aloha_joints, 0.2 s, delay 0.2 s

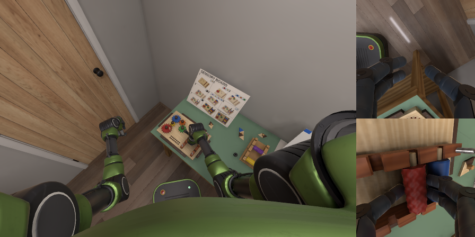R joints -8 -3 78 9 -82 56, 442 -208 47, 29 -37 -88, 57 -67 48, 29, tips 0 -24 144, 12 22 146, -12 23 146. L joints 12 6 79 12 -46 161, 558 302 117, 0 0 -100, 100 -3 0, 27, tips 0 22 145, 12 -22 146, -12 -22 146. Torso joints 837. Base. Camera 98 -10 1025, 48 -8 -87, -16 -99 0
[0.203, 0.104, 1.375, 0.209, -0.801, 2.815, 0.21, 0.000, 0.022, 0.145, 0.012, -0.022, 0.146, -0.012, -0.022, 0.146, -0.145, -0.053, 1.361, 0.163, -1.432, 0.983, 0.23, 0.000, -0.024, 0.144, 0.012, 0.022, 0.146, -0.012, 0.023, 0.146, 0.837, 0.000, 0.000, 0.000]

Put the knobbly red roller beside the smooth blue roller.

[0.203, 0.103, 1.377, 0.209, -0.801, 2.815, 0.21, 0.000, 0.022, 0.145, 0.012, -0.021, 0.146, -0.012, -0.021, 0.147, -0.163, -0.091, 1.481, 0.166, -1.508, 1.031, 0.25, 0.000, -0.025, 0.144, 0.012, 0.024, 0.146, -0.012, 0.024, 0.146, 0.837, 0.000, 0.000, 0.000]
